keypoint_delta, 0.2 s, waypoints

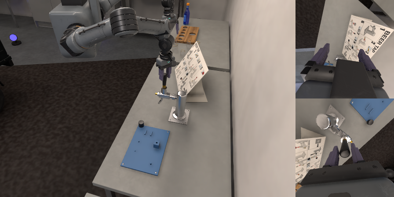R 91 662 980, 0 100 0, -84 0 -54, 39. L 154 590 1427, 11 99 -11, 99 -11 2, 94. Base. Camera 942, -1 64 76, 100 1 0

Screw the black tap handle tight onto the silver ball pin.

R500499500476500515524500483 L500500500 B500500500
